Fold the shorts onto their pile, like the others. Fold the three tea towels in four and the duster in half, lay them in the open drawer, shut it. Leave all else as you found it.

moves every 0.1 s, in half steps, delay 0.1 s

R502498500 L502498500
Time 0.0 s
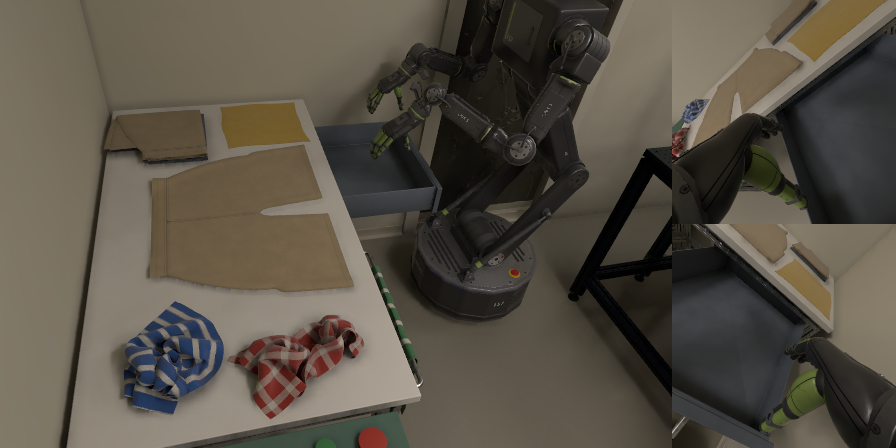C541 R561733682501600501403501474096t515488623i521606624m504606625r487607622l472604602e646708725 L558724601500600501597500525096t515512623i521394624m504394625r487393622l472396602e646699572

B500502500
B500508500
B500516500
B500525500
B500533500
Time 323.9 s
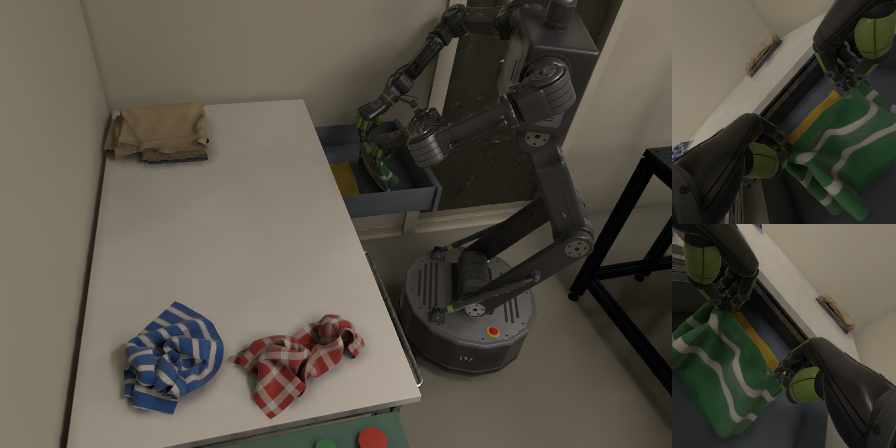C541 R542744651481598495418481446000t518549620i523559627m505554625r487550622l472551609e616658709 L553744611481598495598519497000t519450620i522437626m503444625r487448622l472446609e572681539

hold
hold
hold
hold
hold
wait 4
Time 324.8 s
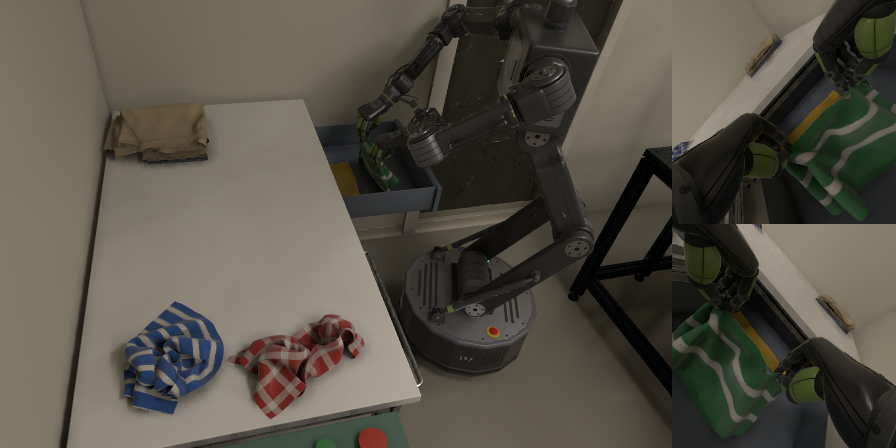C541 R542744651481598494418481446000t518549620i523560627m505554625r487550622l472551609e616658709 L553744611481598495598519497000t519450620i522437626m503444625r487448622l472446609e572681539

hold
hold
hold
Rm500489494
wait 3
Rr500499500
hold
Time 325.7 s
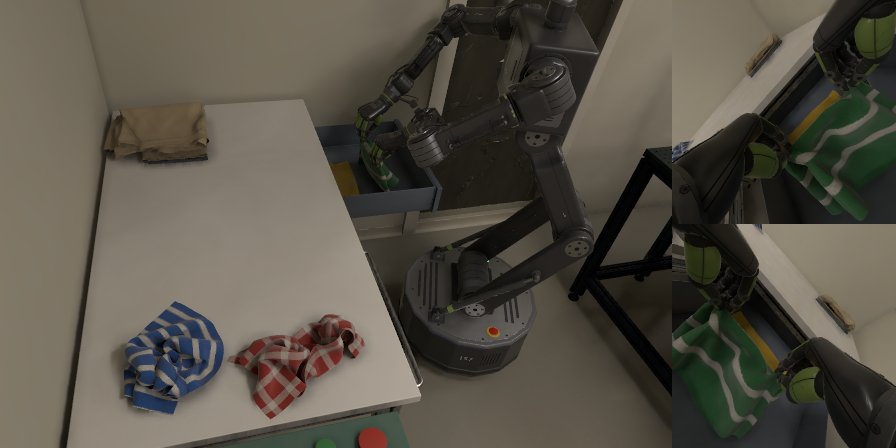C541 R542744651481598494418481446000t518549620i523560627m503552624r487550622l472551609e616658709 L553744611481598495598519497000t519450620i522437626m503444625r487448622l472446609e572681539

hold
hold
hold
hold
hold
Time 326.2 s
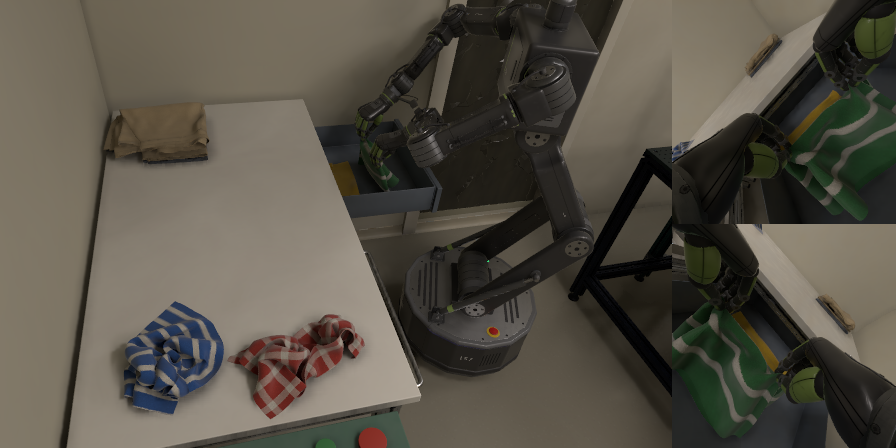C541 R542744651481598494418481446000t518549620i523560627m503552624r487549622l472551609e616658709 L553744611481598495598519497000t519450620i522437626m503444625r487448622l472446609e572681539

Rt504532478
hold
hold
hold
hold
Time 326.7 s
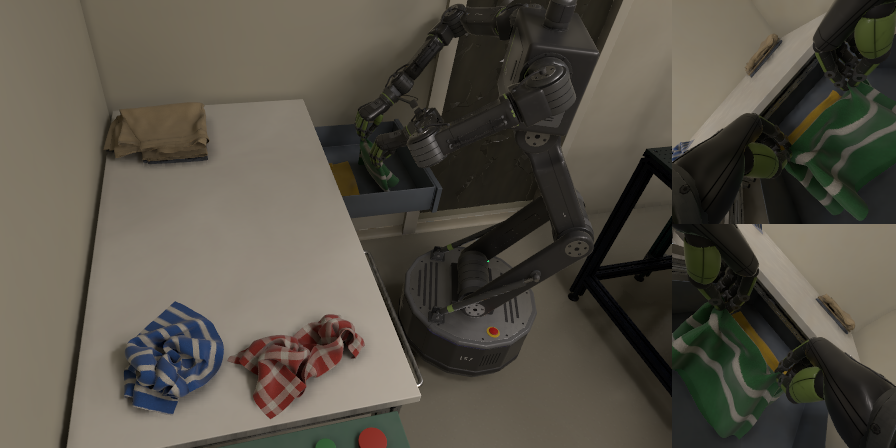C541 R542744651481598494418481446000t518550620i523560627m503552624r487549622l472551609e616658709 L553744611481598495598519497000t519450620i522437626m503444625r487448622l472446609e572681539

hold
hold
hold
hold
hold
R494502497 L492502497
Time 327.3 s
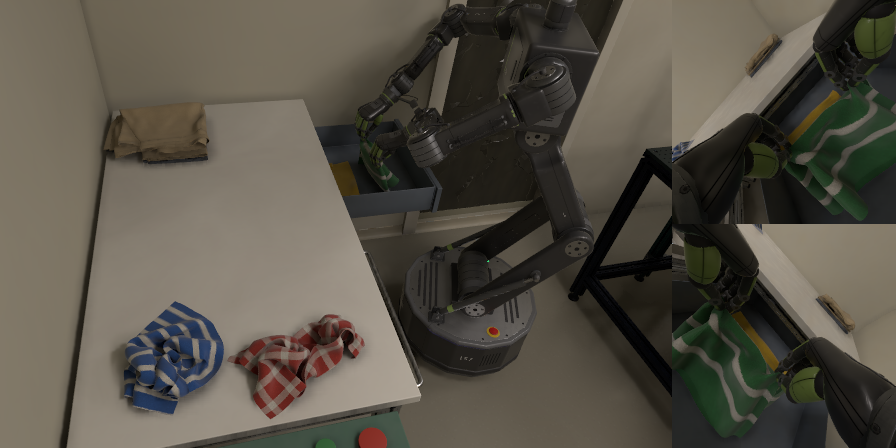C541 R542744651481598494418481446000t518550620i523560627m503552624r487549622l472551609e616658709 L553744611481598495598519497000t519450620i522437626m503444625r487448622l472446609e572681539

R485506494500500502500 L485506494
R477510491499500504500 L477510491500500502500
R471514490 L471512490499500504500
R469516491499502504500 L469516489499500504500
R469516489 L469518489499500504500
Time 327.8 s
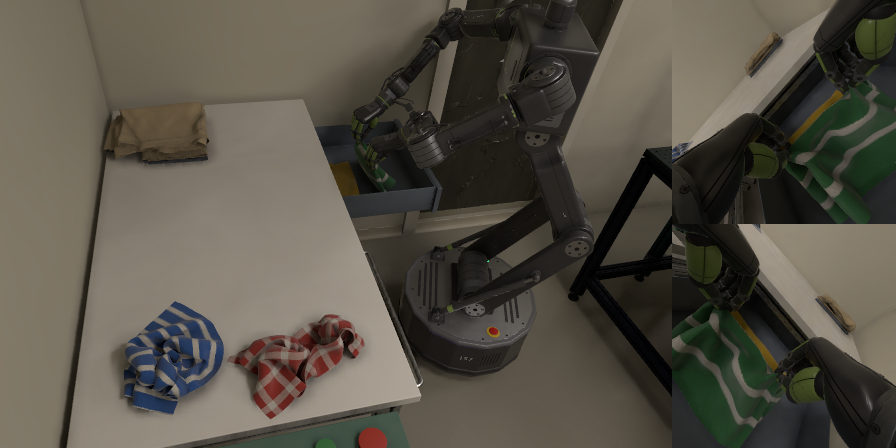C541 R537747650480598494418480447000t518550620i523560627m503552624r487549622l472551609e613661706 L548746610480598494598520497000t519450620i522437626m503444625r487448622l472446609e572681538

R471516490499500504500 L470518487499500504500
R469516489499500506500 L471518488499500504500
R471518490499500506500 L471518490499500504500e499498506
R471520490 L473520492499500506500e499498508
R471520490499500506500 L471520492499500506500
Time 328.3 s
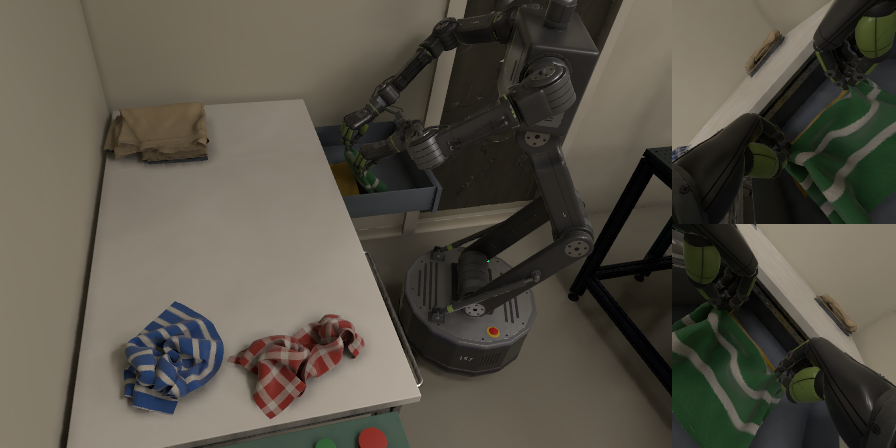C541 R528752647476597493419476447000t518550620i523560627m503552624r487549622l472551609e609668700 L539752607477597493597523497000t519450620i522437626m503444625r487448622l472446609e572681538

R473522490499500506500 L473522488499500504500
R473522492499500506500 L473520488499500504500
R471520490499500506500 L473522490499500506500
R473522490499502506500 L475524490499500506500
R473522490499502506500 L475524490499500506500
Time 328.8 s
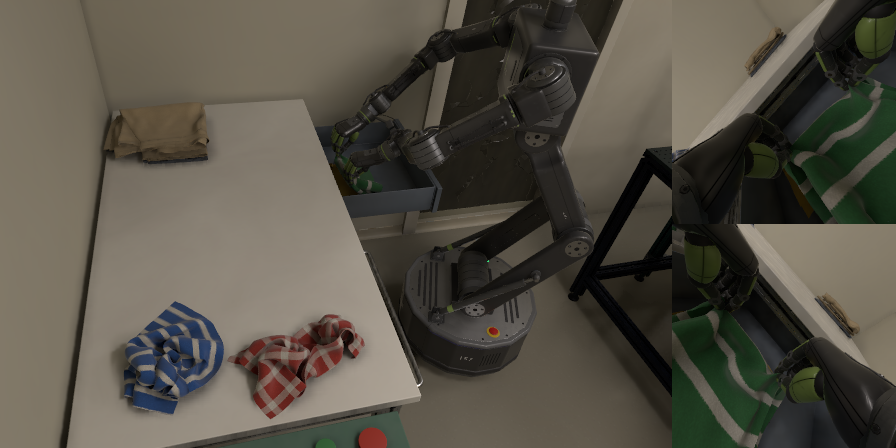C541 R518759645472596492420472447000t518550620i523560627m503552624r487549622l472551609e604676689 L530760605472596492596528497000t519450620i522437626m503444625r487448622l472446609e574683540

R475524490499500506500 L475522492499500506500
R475524490499500508500 L477524493499500506500
R477526491499500508500 L477526491499500508500
R477524493499500508500 L477524491499500508500
R481518493499500506500 L483520491497500506500
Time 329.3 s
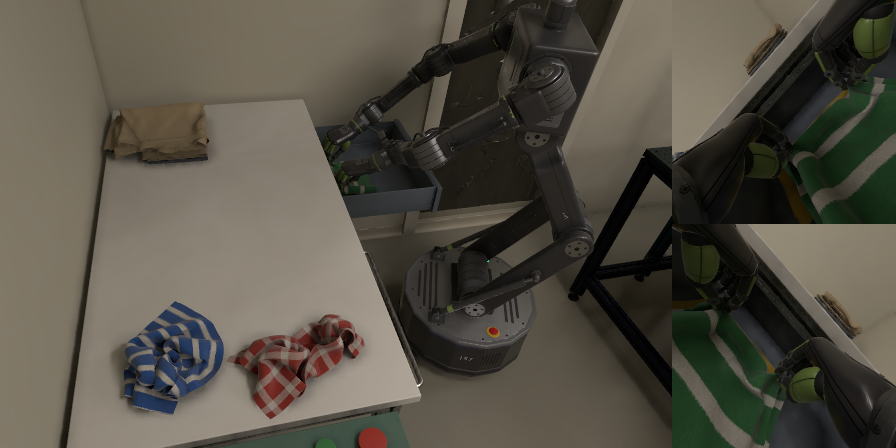C541 R512766643467594491421467448000t518550620i523560627m503552624r487549622l472551609e602683679 L523766603467594491594533496000t519450620i522437626m503444625r487448622l472446609e576686543

R489514494499500504500 L489514494
L494506497
hold
hold
hold
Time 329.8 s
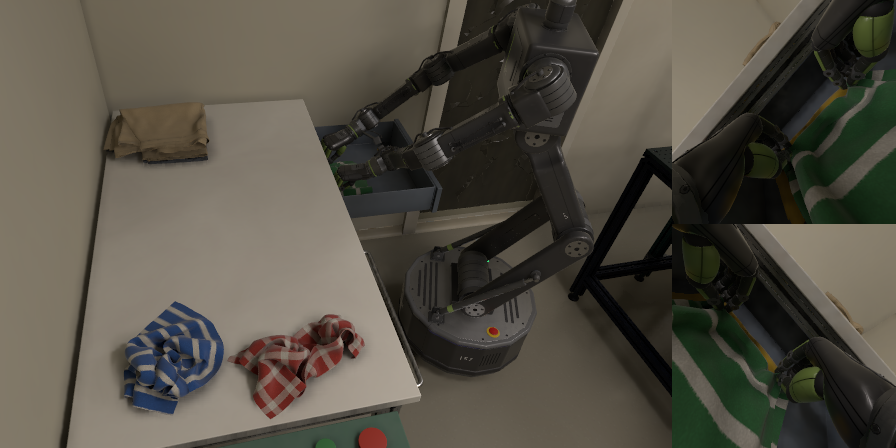C541 R509770642464593490423464448000t518550620i523560627m503552624r487549622l472551609e600686671 L520770602465593490594535496000t519450620i522437626m503444625r487448622l472446609e578687546

hold
hold
hold
L502496500
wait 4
Rt503528482i496472487m501492496r500501500 Lt502472482i497528488m502510495
R500496498t500512494i497483493m501499499r500505500l500505500 L500498498t499489493i498519493m502504497r500496500l500497500
Rt498492502i498495497m501506501r500508500l501506500 L498496498500500502500t497509502i498507498m501498500r500493500l500493500
R499494496t497484504i498500499m501508502r500511500l500509500 Lt495518504i497501499m500494500r500491499l500492500
Rt497477504i498503498m501513501r500509500l500510500 L498496498t495522504i498498499m500492501r500491500l500493500
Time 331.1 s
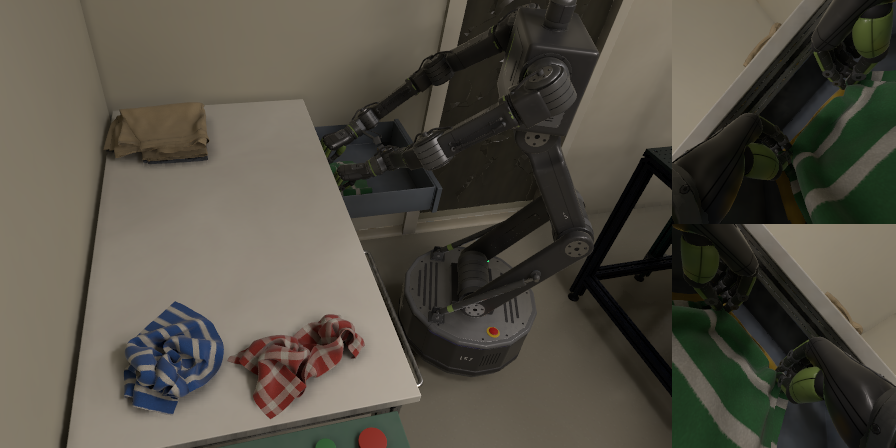C541 R508770642464593490422464448000t518548621i522561626m504554624r487555622l473556609e600686671 L519770602464593490593536496000t518454621i522439626m504443625r487443622l472441609e578687546

R500494498t497479503i499503498m500510501r500507500l500507500 L498494498t496519503l500494500
R500494498t499486501i500508499m500511500r500508500l500508500 L498494498t499511501i500493500m500493500r500493500l500492500
R500494498t500495500i500505500m500505500l500507500 Lt500503500m500496500r500495500
R500496498t500498500i500505501m500503500r500506500l500507500 L498496498t501502500i501495500m500496500r500494500l500494500
R500496498 L498496498502498502500e497494506
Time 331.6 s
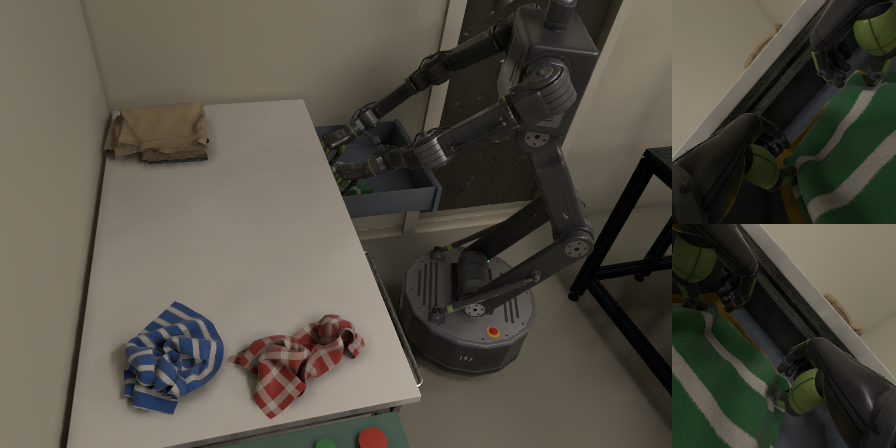C541 R507769642464593490423464448028t515524624i521567625m504569625r487567622l472569609e600686671 L519769602464593490593536496027t514475625i521433625m504433625r487433621l472431609e578687546

Lt501501500r500498500
Rr500501500 L502496498500500500500m500499500
hold
hold
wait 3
R504496501
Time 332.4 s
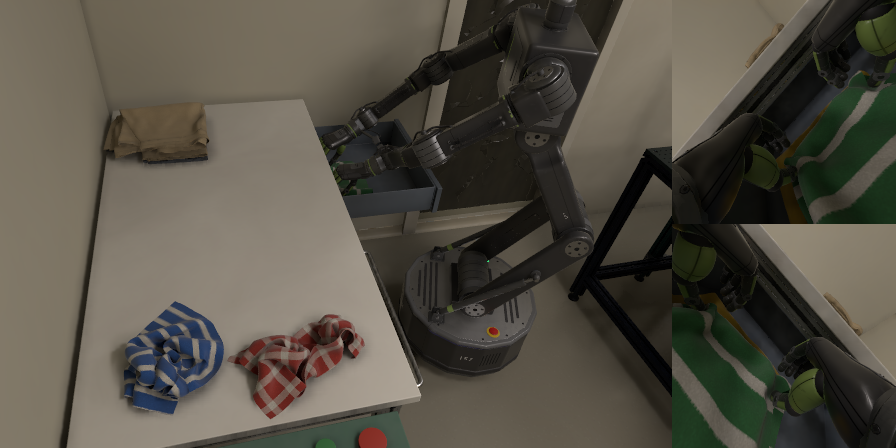C541 R507769642464593490423464448030t515524624i521569625m504569625r487570622l472572609e600686671 L519769602464593490593536496029t515475625i521431625m504431626r487430622l472428609e577686546

hold
hold
hold
R506480499t500499500i500502500m500502500r500502500l500502500 L506480501t500502500i500498500m500498500r500498500l500498500
R512458500t500496500i500505500m500504500r500504500l500504500 L510458501t500504500i500496500m500496500r500496500l500496500
R519436505500500498500m500504500l500504500 L518438503500502498500
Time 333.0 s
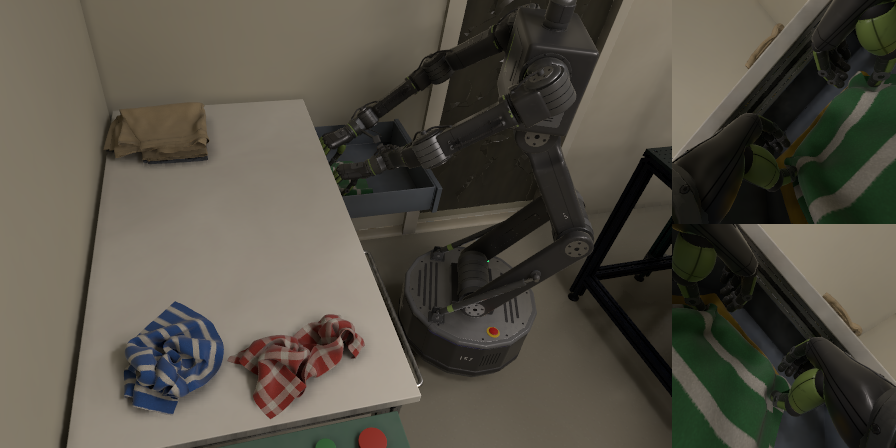C541 R508768642464593490422464448030t515524624i521569625m504569625r487570622l472572609e600685673 L519767602464593490593536496030t515476625i521431625m504430626r487430622l472428609e577686545

R527424508501500496500t501496500i500504500m500505500r500504500l500504500 L525424506501502496500t500505500i500496500m500496500r500496500l500496500
R533420511501500494500m500503500l500503500 L532420505501500494500e472464470
R537422511501500494500t500496500i500503500m500504500r500504500l500504500 L536420505501500492500t500504500i500496500m500497500r500497500l500497500e473464476
R537420511501500492500t500497500m500502500 L538420504501500492500e477466478
R537422511501500492500t500497500i500503500m500502500r500503500l500503500 L536422501503498492500t500503500i500497500m500497500r500497500l500497500e483470481
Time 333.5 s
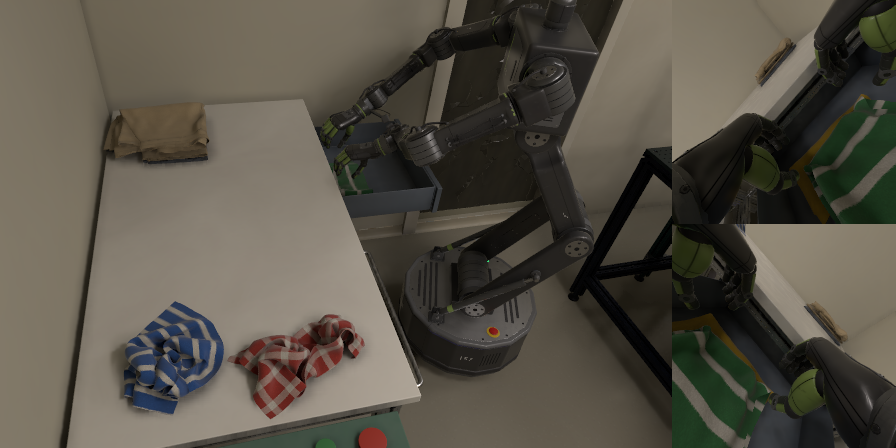C541 R515748645467594491421467448041t515519624i521575625m504575625r487576622l472578609e605671694 L526748603467594491594533496041t515482625i521425625m504425626r487424622l472422609e570677536

R532420513501502492500 L534420501503496494500e484470484
R531420511501504492500t500498500i500502500m500502500r500502500l500502500e497408532 L533418497503496494500t500502500i500498500m500498500r500498500l500498500e484470487
R527418510501504492500e495404523 L531418494503496492500
R523418509499504492500t500498500i500502500m500502500e499410518 L527420492503494492500t500501500m500499500r500498500l500499500
R517432507499504492500i500501500e501430510 L521434493503496494500t500501500r500499500
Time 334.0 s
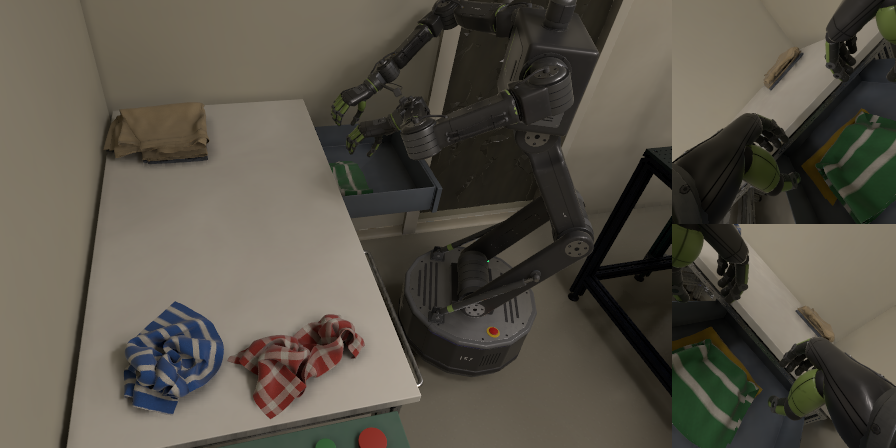C541 R523726648473596493418473450048t515516624i521578625m504578625r487579622l472581609e606648705 L536726603473596493596527499048t515485625i521422625m504422626r487421622l472419609e565669531

R514452504501502494500 L515454492501496496500l500499500
R506474501 L509474495
hold
hold
L500498498
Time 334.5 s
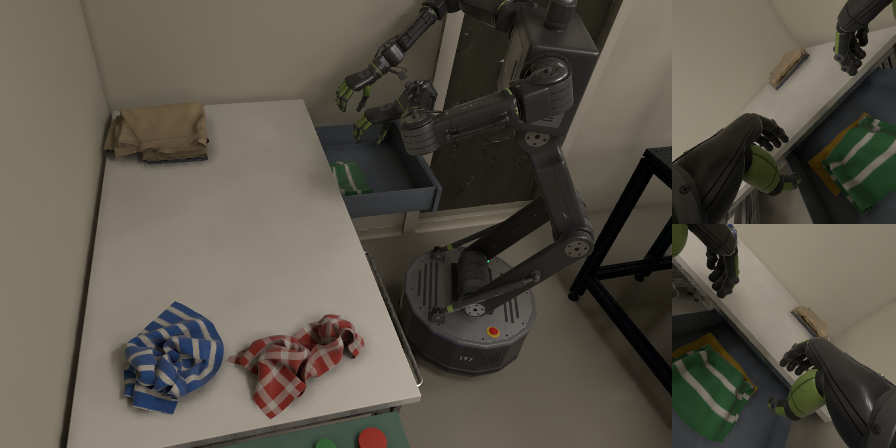C541 R526716650477597493416476452050t515514624i521579625m504579625r487579622l472581609e607637708 L539716602476597493597524502049t515485625i521421625m504421626r487420622l472418609e564665530

hold
hold
R503496496
R501496496
hold
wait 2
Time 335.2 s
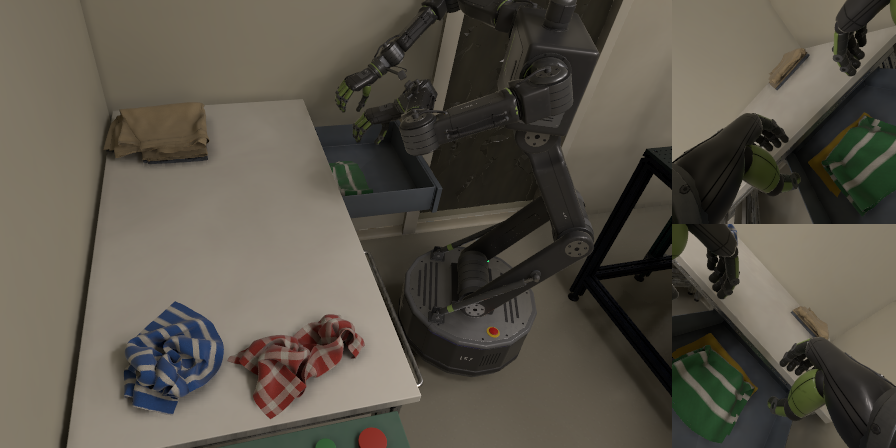C541 R526716649477597493416476452050t515514624i521579625m504579625r487579622l472581609e607636707 L539716602476597493597524502049t515485625i521421625m504421626r487420622l472418609e564665530

R503484494500506500500 L494486489502506500500
R505470491500514498500i500501500r500501500l500501500 L483470477502512498500t500501500i500499500m500499500r500499500l500499500
R508454489500520498500 L471454465500516498500
R508444485500524498500t500499500m500501500l500501500 L464444458500520498500
R509440483500526498500r500501500 L460438454500524498500m500499500
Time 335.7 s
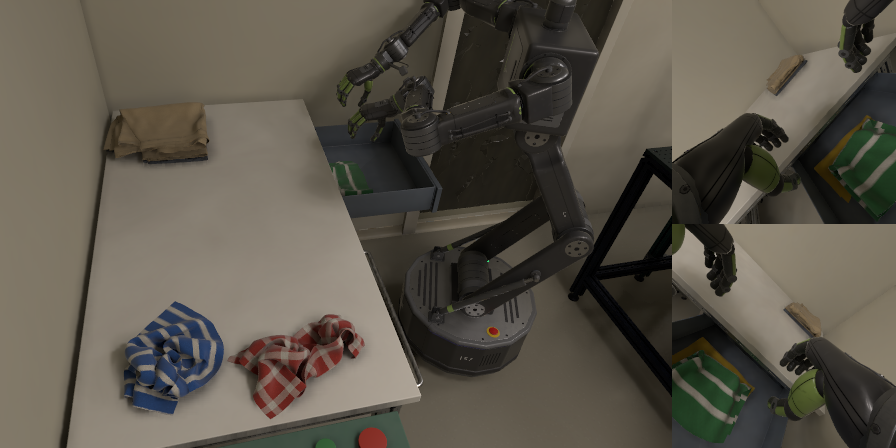C541 R527709648477597496410477462050t515514624i521580625m504579625r487580622l472582609e608635708 L534709597477597496597523493050t515486625i521421625m504420626r487420622l472417609e563661522

R509440483500526498500i500501500l500501500 L460438454500524498500t500501500i500499500r500499500l500499500e507444424
R508440485500528498500t500499500 L460438454502524498500e513444427
R508440485500528498500t500499500m500501500r500501500e484466486 L460438456502524498500m500499500
R511440483502526498500 L460440454500524498500
R508440485502524498500 L460442456500522498500
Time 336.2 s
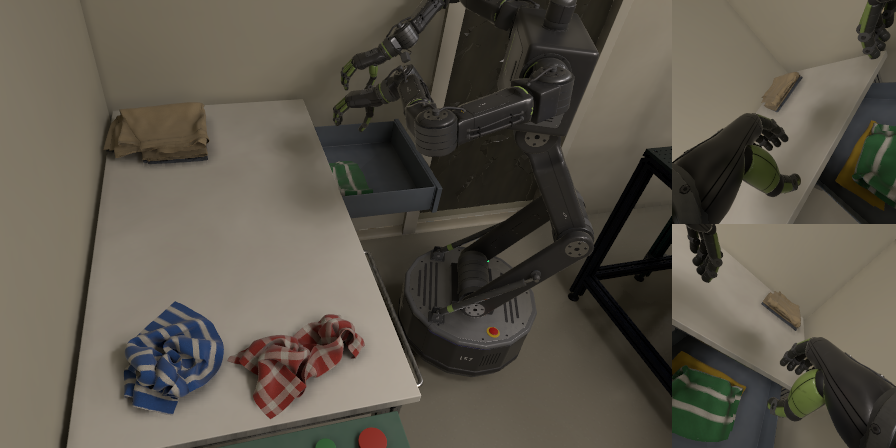C541 R529692644478598501403479486052t515513624i521581625m504581625r487581622l472583609e607629707 L523692585478598502593521471052t515487625i521420625m504419626r487419622l472416609e566647502

R508452487500520498500 L469452465500518498500
R505466493500516498500 L479464475502512498500
R505482497 L490480486502506500500
hold
R502498500500500500500
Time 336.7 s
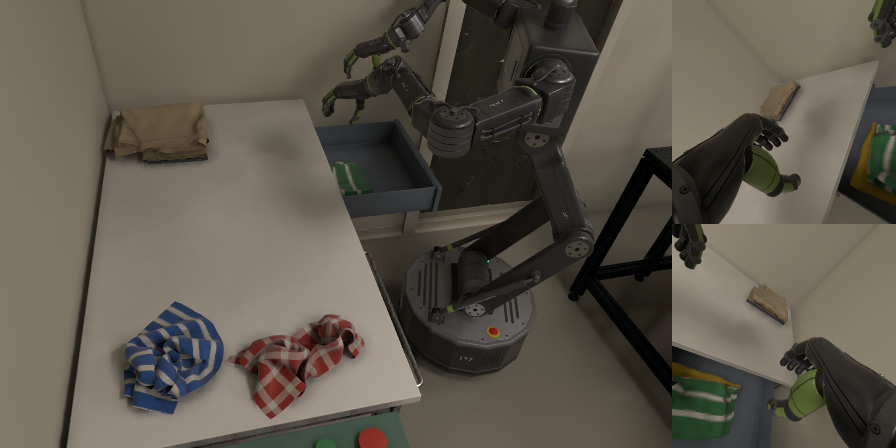C541 R530683642480598505402480500053t515513624i521581625m504581625r487581622l472583609e604623704 L516683578480598505589520459052t515487625i521420625m504419626r487419622l472416609e571640492

hold
R502498500 L502498500
hold
hold
R504500503
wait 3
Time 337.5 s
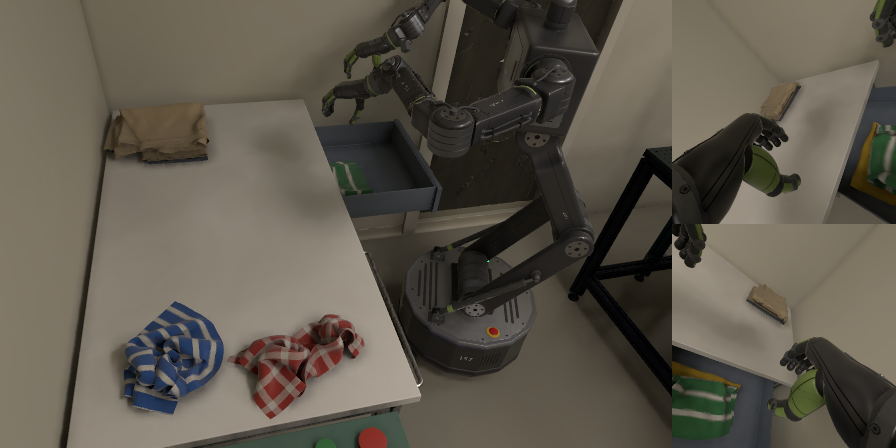C541 R530683642480598505402480500053t515513624i521581625m504581625r487581622l472583609e604623704 L516683578480598505589520460052t515487625i521420625m504419626r487419622l472416609e570640492

B501502501
B505506504
R500498498 B510512508
B515519513
B519525518
B524531522
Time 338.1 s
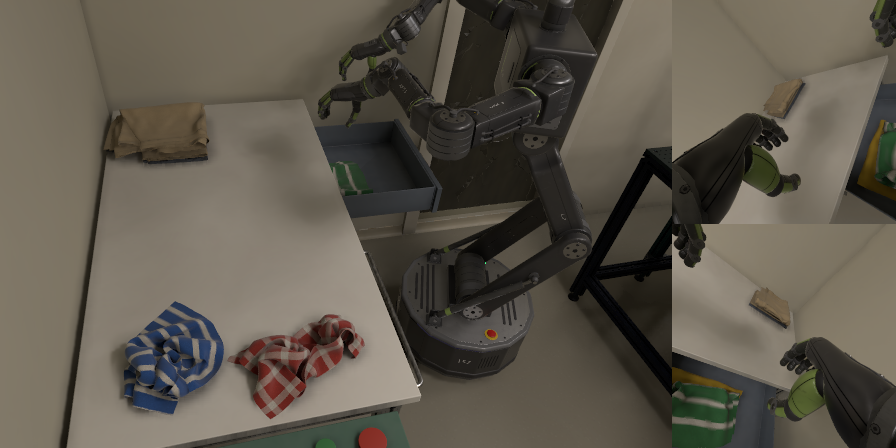C541 R525683636480598504402480498053t515513624i521581625m504581625r487581622l472583609e596623698 L512683572479598504590521462052t515487625i521420625m504419626r487419622l472416609e568640485

B528536525
B532541528
B535545531
B537549533
B539552535
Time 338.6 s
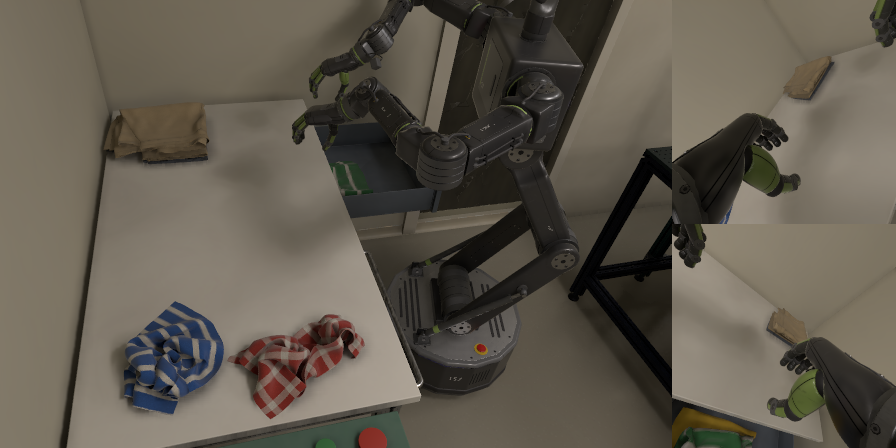C541 R501684604480598502403480488053t515513624i521581625m504581625r487581622l472583609e567623673 L495683539479598502593520471052t515487625i521420625m504419626r487419622l472416609e560640459

B540554537
B541555538
B542555538
B542555537
B541555537
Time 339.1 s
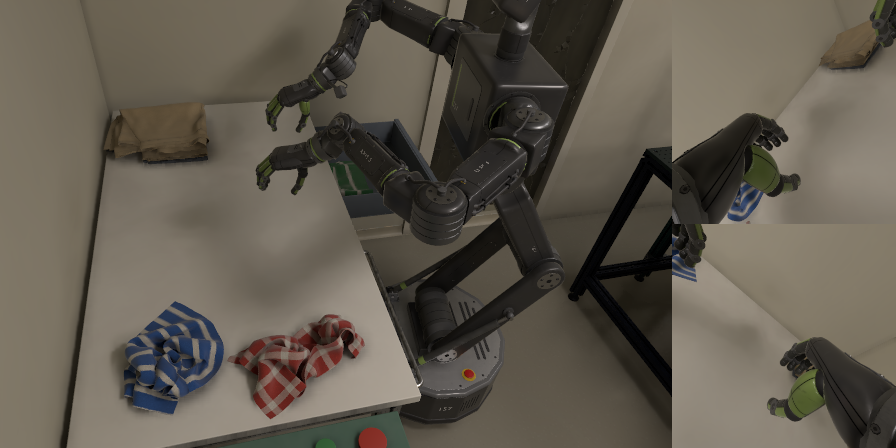C541 R475684555480598499405480474053t515513624i521581625m504581625r487581622l472583609e530623634 L478683489479598500597520484052t515487625i521420625m504419626r487419622l472416609e554640420

B540553536
B538550534
B535546531
B532542529
B529537526
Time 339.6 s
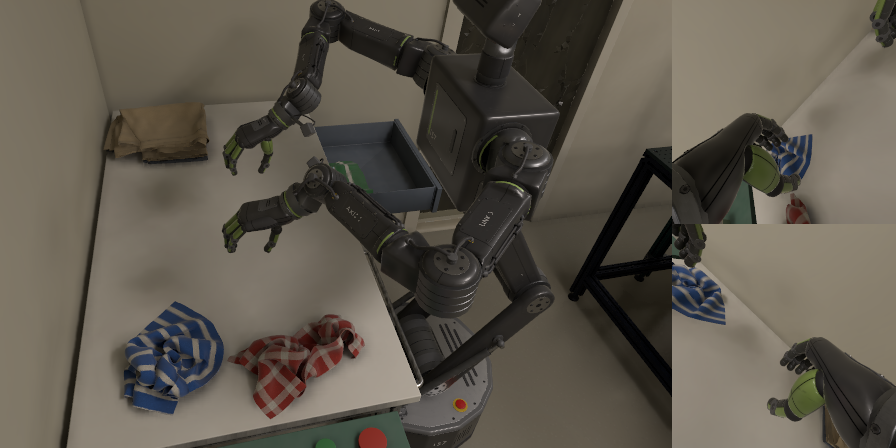C541 R456684505480598497410480462053t515513624i521581625m504581625r487581622l472583609e500623591 L468684441480598497598520498052t515487625i521420625m504419626r487419622l472416609e552640382

B525532522
B521527519
B516521514
B511514510
B506508505
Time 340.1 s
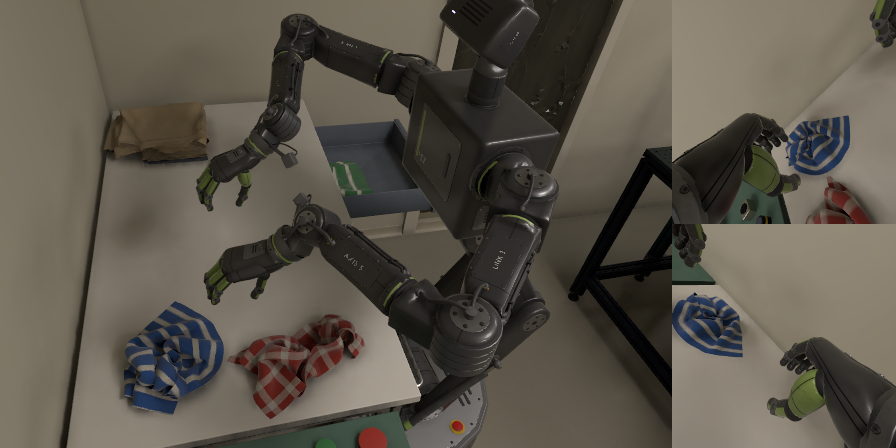C541 R448684474480598495413480455053t515513624i521581625m504581625r487581622l472583609e486623564 L465684411480598496598520505052t515487625i521420625m504419626r487419622l472416609e554640360

hold
hold
hold
hold
hold
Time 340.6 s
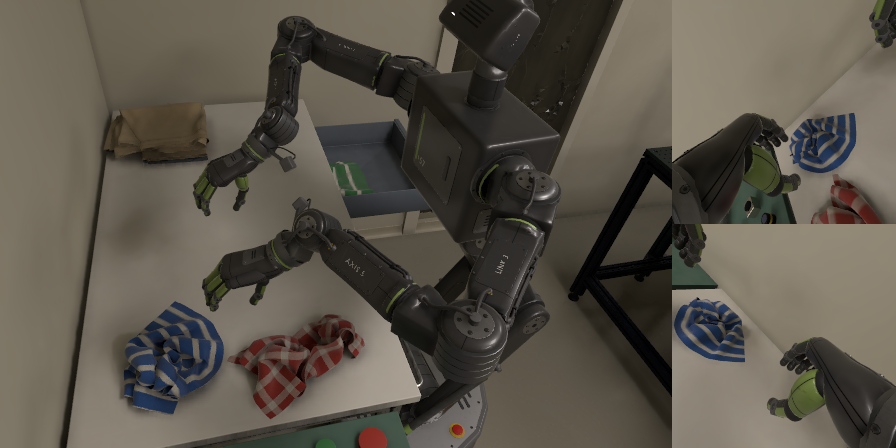C541 R448683472480598495413480454053t515513624i521581625m504581625r487581622l472583609e484623561 L465683409480598495598521506052t515487625i521420625m504419626r487419622l472416609e554640357

hold
hold
hold
hold
hold
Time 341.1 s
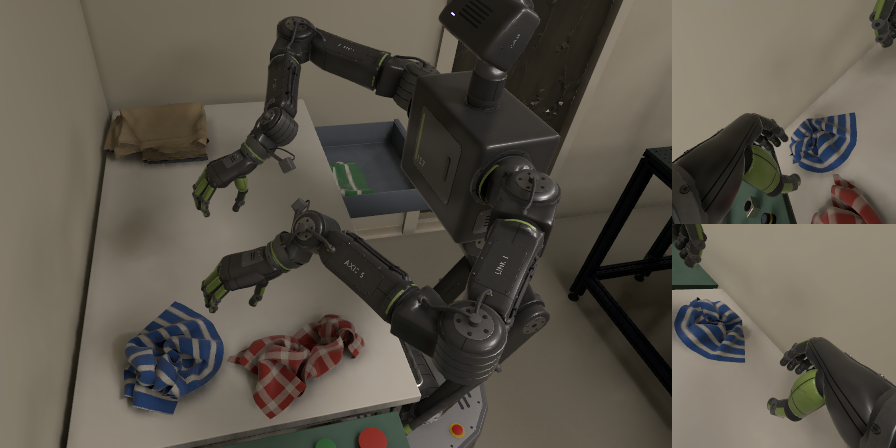C541 R448684471480598495413480454053t515513624i521581625m504581625r487581622l472583609e484623560 L465683408480598495598520506052t515487625i521420625m504419626r487419622l472416609e554640357

B503500501
B512499502
B523498504
B527497506
B523497505
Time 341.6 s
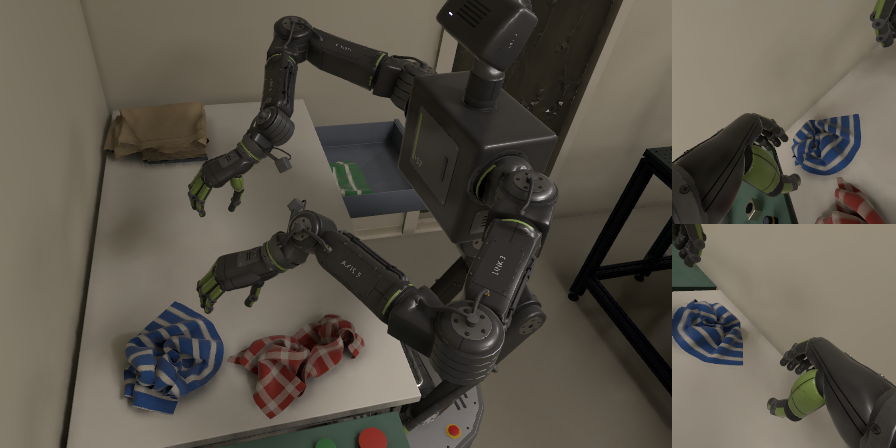C541 R444683470480598494414479454053t515513624i521581625m504581625r487581622l472583609e478623558 L462683407479598495598521507052t515487625i521420625m504419626r487419622l472416609e550640356

B512499503
hold
hold
hold
hold
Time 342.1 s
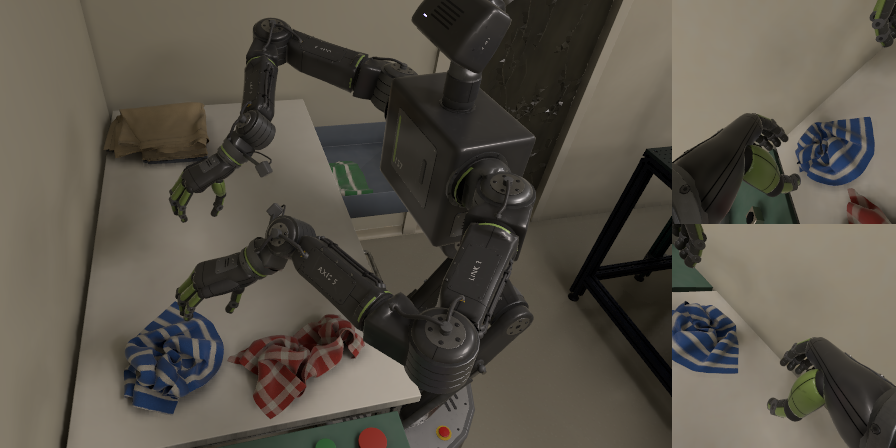C541 R437683467480598494414480453053t515513624i521581625m504581625r487582622l472583609e472623556 L456683404480598495598521508052t515487625i521420625m504419626r487419622l472416609e546640354

hold
hold
hold
hold
hold
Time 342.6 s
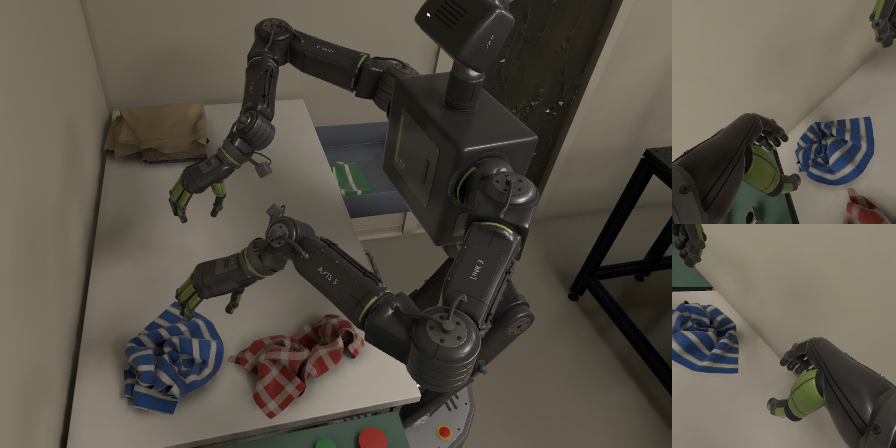C541 R436684466481598494414480453053t515513624i521581625m504581625r487582622l472583609e472623556 L455684404480598495598520508052t515487625i521420625m504419626r487419622l472416609e545640354

R501506494500496500500 L500506498500506500500
R494518487502492498500t500502500i500499500r500499500l500499500 L495516495498514498500t500498500i500501500m500501500r500501500l500502500
R489530478503488496500t500501500m500499500 L491528493499522494500t500499500
R488536474503484494500r500498500l500498500 L491534493499530492500r500502500l500503500
R490540472503484494500t500505500i500497500m500498500 L493536491499532494500t501494499i499503500m500502499r500502500
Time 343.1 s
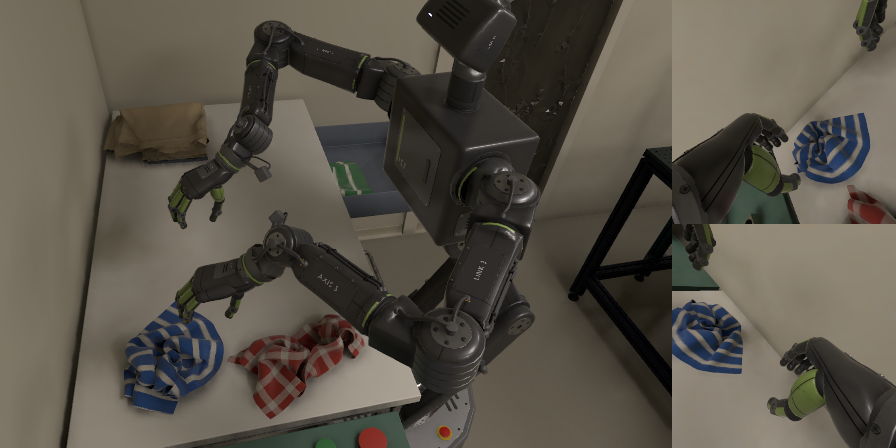C541 R435689463483598495417483446051t515514624i521580625m504581625r487581622l472582609e470626552 L454688403483598496598517495051t515486625i521420625m504420626r487419622l472418609e547641354

R490538472503484496500t500502500i500498500m500497500r500498500l500498500 L493534491499532496500t500497500m500503500r500503500l500502500
R490538472503482494500t500507500i500497500m500498500 L491534493499530494500t501492499i500504500m500503500
R488538472501482494500t500501500m500498500r500498500l500498500e491512468 L491536493499530494500t500499500i500502500m500503500r500503500l500502500
R488540472501484496500t500504500i500498500e491508464 L491536493499532494500t500494500i500503500
R488540472503484496500t500500499i500499500r500498500l500498500e491512462 L491536491499532494500t499502500i500501500m500501500r500502500l500502500
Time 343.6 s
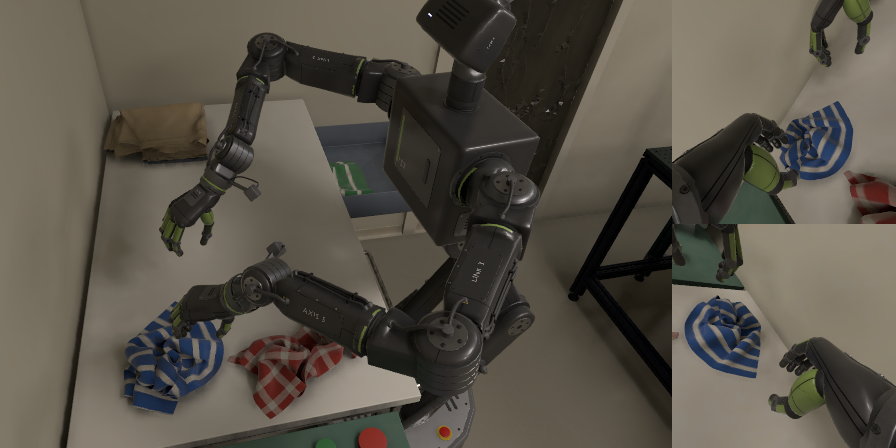C541 R432699456489599495426488434044t515519625i521577625m504578625r487579622l472580609e468629546 L452697400487599500594512469041t516480624i521424625m504423625r487423622l472421609e546642354

R488538472503484494500t500499500m500498500 L491534491499530496500t500496500i500503500m500501500l500502500
R488538472503484494500t500499500m500499500r500498500l500498500 L491534491499530496500t500501500i501500500m500499500r500502500l500503500
R490540472503482496500t500505500i500497500m500499500 L489536492497532493500t500496500i500502500m500501500
R490538474503482496500t500499500i500499500r500498500l500498500 L489534492497532493500t500501500i500502500m500504500r500503500l500502500
R488538474503484494500t500506499i500496499m500498499r500498500 L491534493499532494500t500495500i500503500m500502500
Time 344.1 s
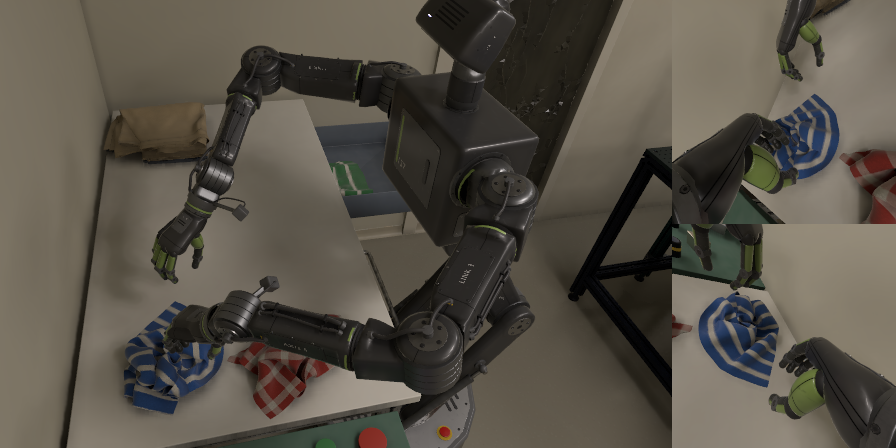C541 R429711447494600497437494423042t515519624i521576625m504576625r487576622l472578609e466633535 L449708398493600501581506442038t515478624i521426625m504424625r487425622l472424609e541647358

R488536474503484494500t500499500i500499500m500497500r500498500 L493534493499532494500t500501500m500504500r500502500l500502500
R491530478501488496500t500504500i500498500m500499500 L495528495499526496500t500496500i500502500m500501500
R494520485500492498500t501508499i500496500m500499500e500520470 L496518497498518498500t500502500i499500500m500502500
R499508494500494500500t500499500i500500501m500499500 L500508500e484502514
R502498498i500501500 Li500499500
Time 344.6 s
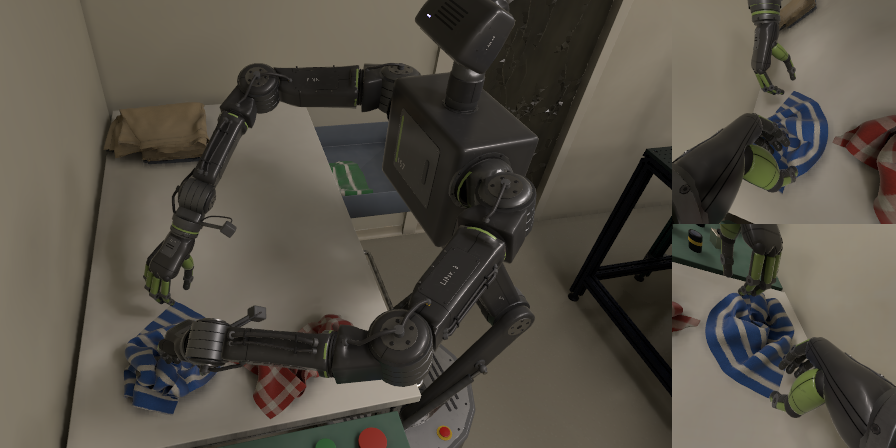C541 R426720441500600499447499415034t515524624i521572625m504574625r487574622l472576609e466638525 L446717396499600502565502424031t515475624i521429625m504428625r487428622l472426609e534654364

hold
hold
hold
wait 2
L501496504
hold
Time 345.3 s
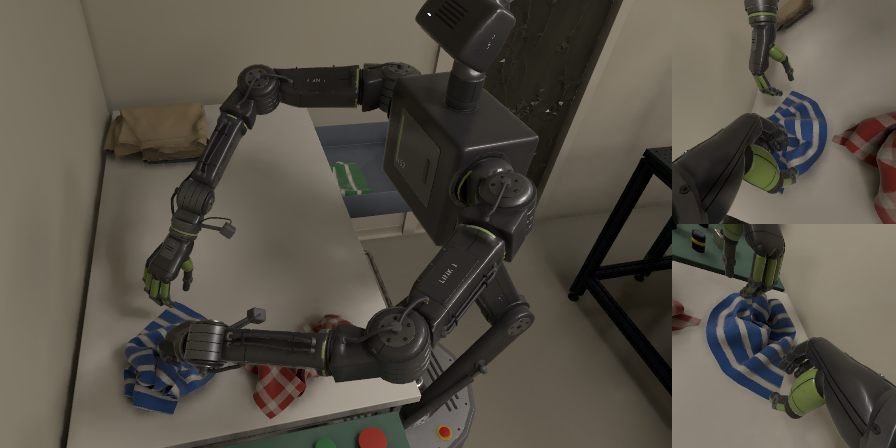C541 R425721440499600498448498414037t515521624i521573625m504573625r487574622l472576609e466638524 L446717396499600502564502423034t515478624i521429625m504429625r487428622l472426609e533653365

hold
hold
R498502500 L500506500
R494508497 L500514498500502500500
R491516495 L498522498
R489520494 L498528498
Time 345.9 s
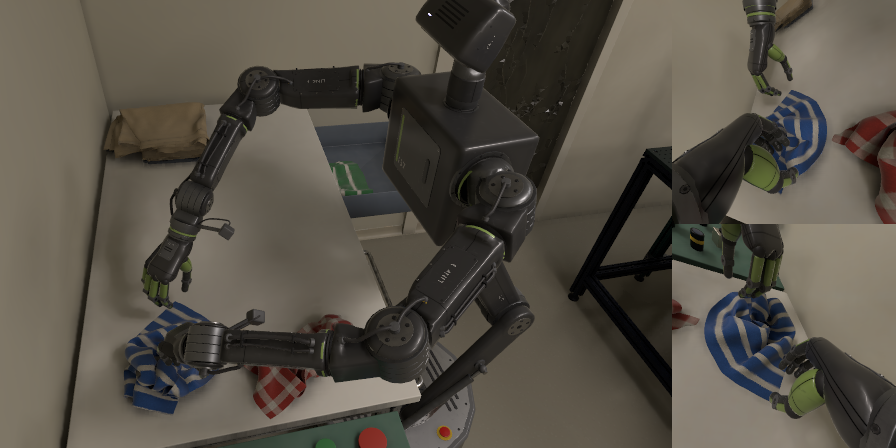C541 R425722440499600498448498415037t515521624i521573625m504573625r487574622l472576609e466639523 L446719395499600502564502423034t515478624i521429625m504429625r487428622l472426609e533654365

R492522497 L500532500
R498524500500502500500 L500532500498500500500
R500524498 L502532502
R500524498 L504532503
R502520500 L502526500
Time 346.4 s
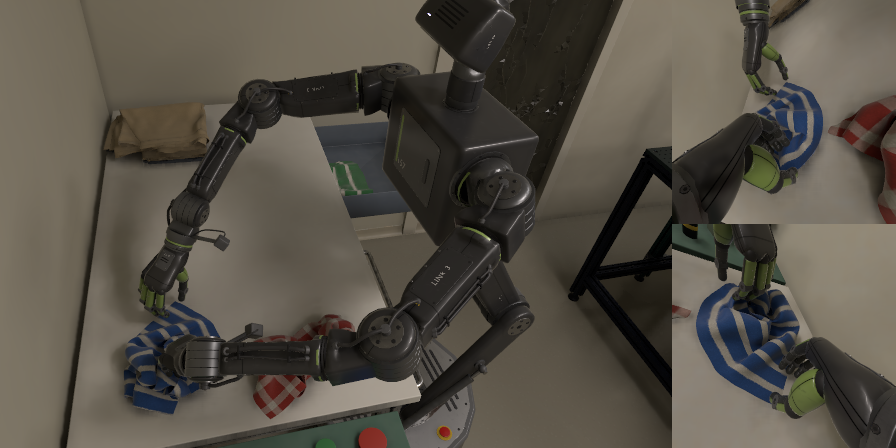C541 R422729439499600499447499415037t515521624i521573625m504573625r487574622l472576609e467646520 L445728395499600501563501423034t515478624i521429625m504429625r487428622l472426609e531659369

R504514503 L502516502
R502506502 L502506502
hold
hold
hold
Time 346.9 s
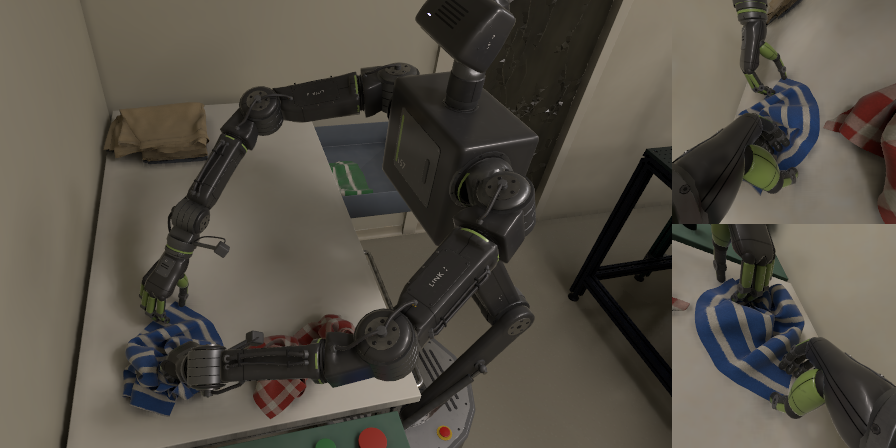C541 R422732439499600499447498415037t515521624i521573625m504573625r487574622l472576609e467649519 L445732395499600501563502423034t515478624i521429625m504429625r487428622l472426609e531662371

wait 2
R504500501 L502500502
R504502501 L502504502
R504504503 L504504503
R504504503t500499500 L504504501
R504506503 L504506501
Rt500499501
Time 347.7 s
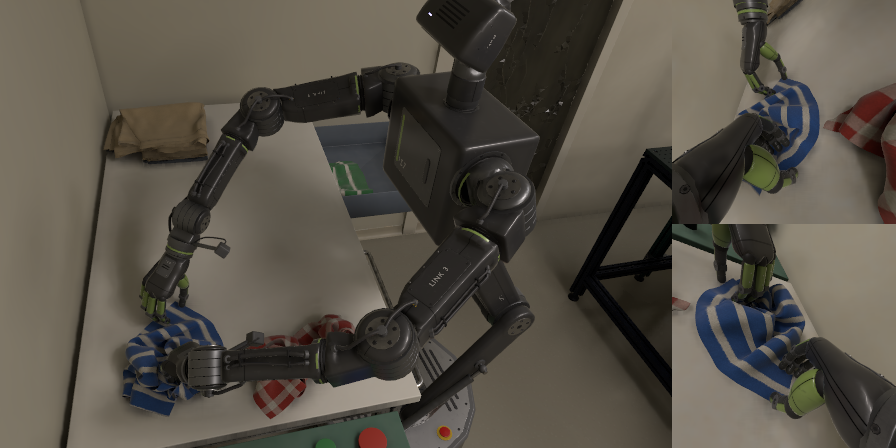C541 R422733439499600499447498415037t515521624i521573625m504573625r487574622l472576609e467649519 L445733395499600501563502423033t515478624i521429625m504429625r487428622l472426609e530662371

Lm500499501
Rt501498501
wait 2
Rt501504500i500499500m500499500r500494500l501494500 Lt500496499i500501500m500501500r500506500l500506500
R505506505t501512497i500494499m500497499 L504506499t501487497i500506499m500503499
R505506507t502525493i500488497m500494498 L507506497t502475493i500513497m500506498
R505504507t504537486i500481495m500490497r500498500l500497500 L507506497t504465486i499520494m500510497
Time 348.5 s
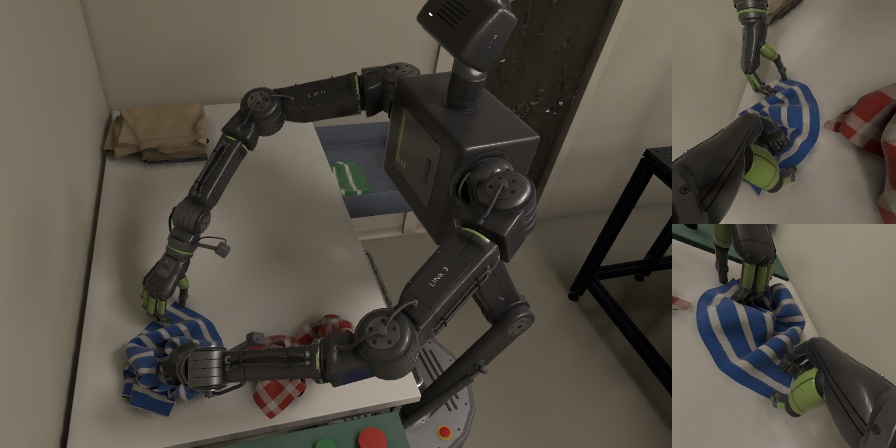C541 R422733439499600499447499415029t515527623i521570625m504571625r487569622l473571609e467649519 L445733395498600502563502423024t516470623i521431625m504431624r487433622l472431609e530663371

R505502505t505535483i499480494m500489497r500498500l500497500 L507506497t504467483i499520493m500511497r500502500l500502500
R505500507t503522489m500490498r500496500l500496500 L507504497t502480490i499514495m500509498r500504500l500504500
R505500507t502516492i499486496m500492499r500495500l500495500 L509504495t503480490i500515495m501507499r500505500l500505500
R505502507t502513495i500486496m500495500r500495500l500495500 Lt502482491r500505500
R505504507t503514493i500484495m500494499r500495500l500495500 L507506495t503480489i500517494m501507498r500504500l500504500
